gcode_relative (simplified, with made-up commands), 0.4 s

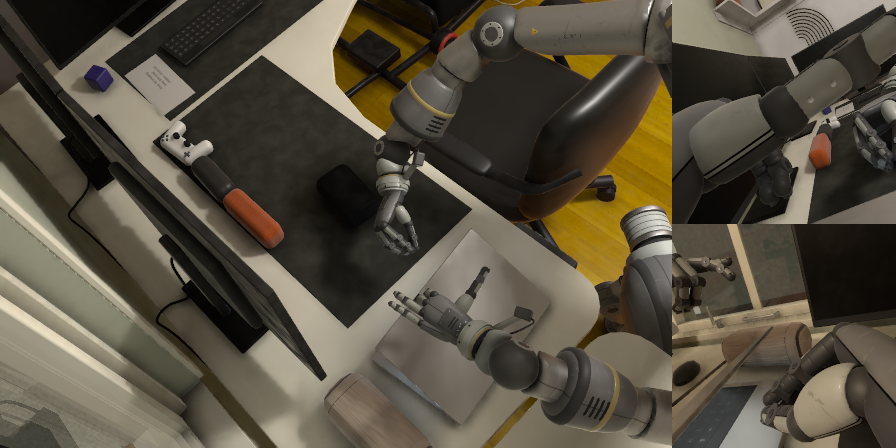R 700 -95 114, -44 76 -48, 78 58 21, 0, tips 13 32 105, 18 42 106, 4 42 106, -10 43 102, -24 46 92. L 682 50 182, 30 -59 -75, -66 44 -61, 0, tips 104 -16 34, 16 -26 80, 4 -29 81, -11 -93 101, -30 -101 75. Camera 686 521 1252, 11 -52 -85, -98 8 -18

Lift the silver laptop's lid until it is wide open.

T1 G91 G1 X-23.6 Y5.7 Z-28.2 A-0.5 B-4.1 C11.9 S0.0
T1 M100 (thumb) 1.9 16.3 -6.6
T1 M100 (index) -0.9 -9.8 -3.9
T1 M100 (middle) 0.0 -4.8 -2.0
T2 G91 G1 X16.3 Y-32.4 Z-29.8 A14.4 B-2.4 C-1.1 S0.0
